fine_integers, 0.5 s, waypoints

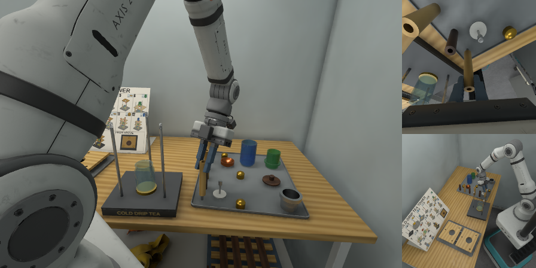R 445 105 119, -44 -5 -90, 10 -99 0, 18. Base. Camera 67 -223 414, 69 62 -37, 67 -74 2
44469,10502,11862,30331,1590,-6998,1814,0,0,0

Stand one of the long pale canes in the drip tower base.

41263,12889,30866,30591,81,-7003,0,-14,0,0
